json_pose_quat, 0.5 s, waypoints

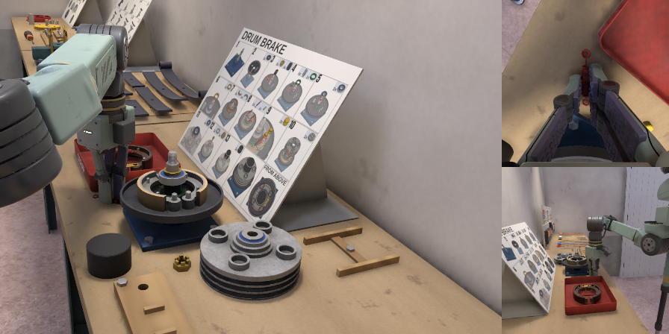R 511 120 21, 0 0 -100, 50 86 0, 8. Base. Camera 672 -670 410, 9 92 -39, 100 -7 7
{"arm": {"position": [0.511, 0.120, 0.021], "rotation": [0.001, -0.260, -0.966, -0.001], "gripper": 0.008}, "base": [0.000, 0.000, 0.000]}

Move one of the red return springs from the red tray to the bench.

{"arm": {"position": [0.511, 0.120, 0.020], "gripper": 0.014}}
